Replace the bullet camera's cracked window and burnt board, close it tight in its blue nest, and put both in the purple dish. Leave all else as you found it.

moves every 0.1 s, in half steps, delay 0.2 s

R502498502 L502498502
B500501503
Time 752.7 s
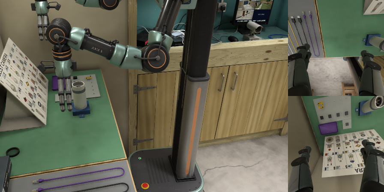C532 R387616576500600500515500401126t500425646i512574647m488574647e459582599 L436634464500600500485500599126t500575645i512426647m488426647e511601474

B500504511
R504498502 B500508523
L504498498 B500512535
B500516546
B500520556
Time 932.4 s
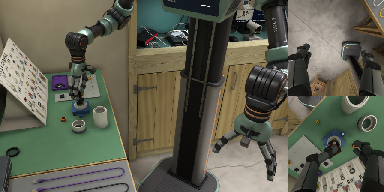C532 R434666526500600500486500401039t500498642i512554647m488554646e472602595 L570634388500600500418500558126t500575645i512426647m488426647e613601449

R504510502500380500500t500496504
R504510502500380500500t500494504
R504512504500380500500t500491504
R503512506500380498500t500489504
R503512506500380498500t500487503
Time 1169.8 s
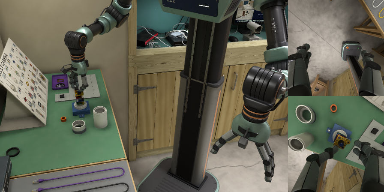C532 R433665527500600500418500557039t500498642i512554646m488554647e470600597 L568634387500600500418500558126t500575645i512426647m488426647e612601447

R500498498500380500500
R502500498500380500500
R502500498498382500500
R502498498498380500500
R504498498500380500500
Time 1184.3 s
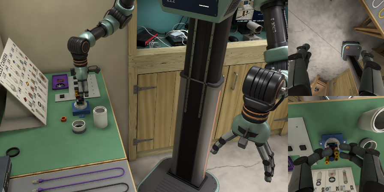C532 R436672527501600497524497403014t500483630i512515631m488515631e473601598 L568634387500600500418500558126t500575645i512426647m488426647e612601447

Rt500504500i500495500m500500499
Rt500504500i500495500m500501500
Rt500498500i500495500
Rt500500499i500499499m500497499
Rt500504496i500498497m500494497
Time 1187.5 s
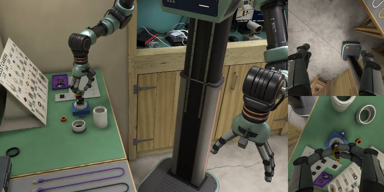C532 R435668526498600498441497419014t500484629i512514630m488517631e473601598 L568634387500600500418500558126t500575645i512426647m488426647e612601447

R491492455500530500500t500490501i500510500m500508499
R481500438500546500500t500491501m500508500
R469514436500554500500t500494500
R455538447498556500500
R446556464498552500500
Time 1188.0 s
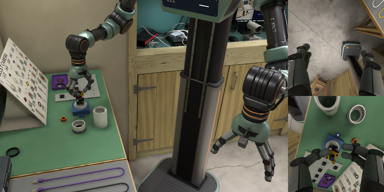C532 R432668517498600498424497435030t500475630i512523630m488523630e475608583 L568634387500600500418500558126t500575645i512426647m488426647e612601447

R442566478500548500500
R443564484500546502500
R453556491500536502500
R464542496500526502500
R480522500
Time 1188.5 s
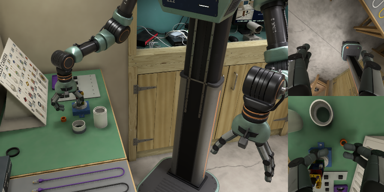C532 R418683508498600499403498474033t500474629i512525630m488524631e471609567 L568634387500600500418500558126t500575645i512426647m488426647e612601447

R494506503500504502500
hold
hold
hold
hold
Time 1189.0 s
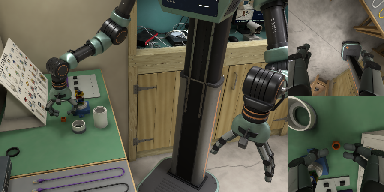C532 R415687508497600500402497482033t500474629i512525630m488524631e469609564 L568634387500600500418500558126t500575645i512426647m488426647e612601447

hold
R500514500
R500528502
R502534502
R502528502498500500500
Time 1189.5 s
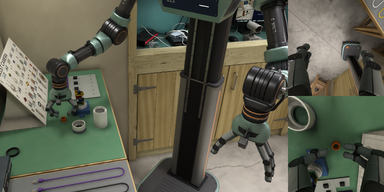C532 R414690508497600500402497482033t500474629i512525630m488524631e470609563 L568634386500600500418500558126t500575645i512426647m488426647e612601447

R502516500
hold
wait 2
Rt500507500i500492501m500491500
Ri500489501m500489500
Ri500489500m500495500
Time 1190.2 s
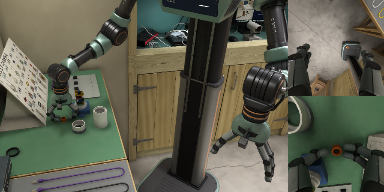C532 R415694508497600499402497482033t500474629i512525630m488524631e470609561 L568634387500600500418500558126t500575645i512426647m488426647e612601447

Ri500494499m500495499
Rt500497500i500499499m500499499
Rt500499499i500499499m500497499
hold
Rt500502499i500497499m500497499
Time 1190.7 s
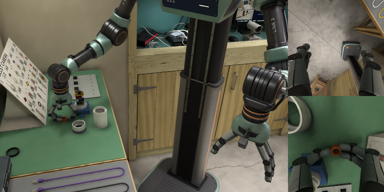C532 R415694508497600499402497482019t500479630i512515630m488515630e470609562 L568634386500600500418500558126t500575645i512426647m488426647e612601447

hold
hold
Rt500502500i500498500m500498500
hold
hold
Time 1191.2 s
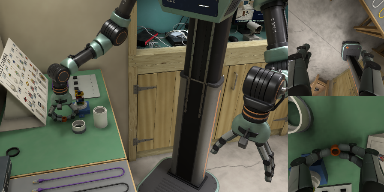C532 R415694508497600499402497482017t500479629i512513630m488514630e470609562 L568634386500600500418500558126t500575645i512426647m488426647e612601447

Rm500497499
Rt500502499
hold
hold
R500488502
R502474502
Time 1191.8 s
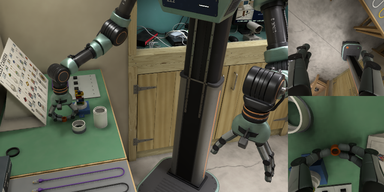C532 R415694508497600499402497482017t500479629i512513631m488513631e470609562 L568634386500600500418500558126t500575645i512426647m488426647e612601447

R504454504500496500500
R505434509500492500500
R507416513500490500500
R510406515500486500500i500498499
R516406522500476500500t500503499
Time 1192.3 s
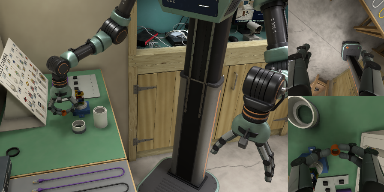C532 R415681509497600499403497478017t500479629i512513631m488513631e469609569 L568634386500600500418500558126t500575645i512426647m488426647e612601447

R523416531500464498500t500504499i500496498m500496498
R531442546500450498500
R540470557500438498500
R544492561500430500500
R544502559500432500500
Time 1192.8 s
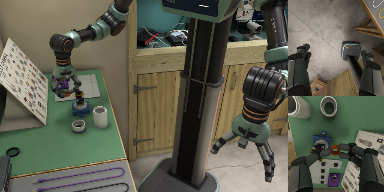C532 R422664518497600498417497445016t500480629i512513631m488513631e466603587 L568634386500600500418500558126t500575645i512426647m488426647e612601447

R537506548500444498500
R526508535500460498500t500503499
R514506520500478498500i500497499m500496499
hold
hold
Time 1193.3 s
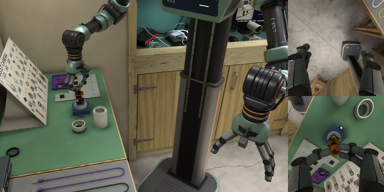C532 R430665529499600497448497415016t500480629i512513631m488513631e466596601 L568634387500600500418500558126t500575645i512426647m488426647e612601447

R500498502500500500500
hold
hold
hold
hold
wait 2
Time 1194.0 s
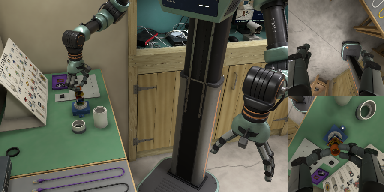C532 R430665529500600497448497414016t500480629i512513631m488513631e466596601 L568634387500600500418500558126t500575645i512426647m488426647e612601447

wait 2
R502500500500500504500
R502502500497500506500
R502504500497500506500
R502504502
R502506500500500502500
R502506500t500502500i500497498m500496497
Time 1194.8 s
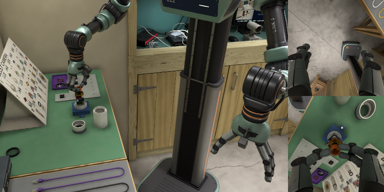C532 R430666529496600496448495414016t500480629i512513631m488513631e468597601 L568634387500600500418500558126t500575645i512426647m488426647e612601447

R500506500
R500506502
R502508502
R502508502
R502508502
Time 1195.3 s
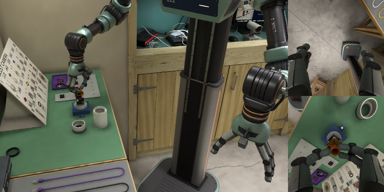C532 R430669529496600496448495414016t500479630i512513631m488513631e469598600 L568634387500600500418500558126t500575645i512426647m488426647e612601447

R502506500
R502506500
R500506502
R500504502
R502498502t500503499
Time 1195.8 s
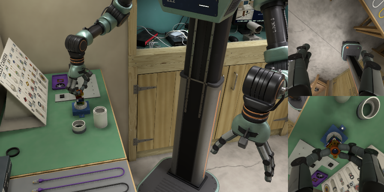C532 R430671528496600496448495414016t500479630i512513630m488513631e470599599 L568634387500600500418500558126t500575645i512426647m488426647e612601447

hold
hold
hold
hold
hold
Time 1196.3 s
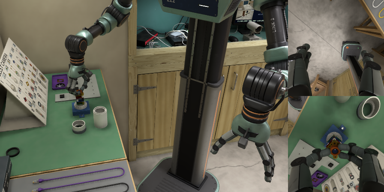C532 R430671528496600496448495414016t500479630i512513630m488513631e470599599 L568634387500600500418500558126t500575645i512426647m488426647e612601447

R500498502500498500500t500502499i500498499m500498499
Rt500501500i500499500m500499500
Rt500499500i500501500m500501500
Rt500497500i500503500m500503500
R502498502500502500500t500496500i500504500m500504500
R502494502t500494500i500508500m500507500
R502478502t500496500i500507500m500507500
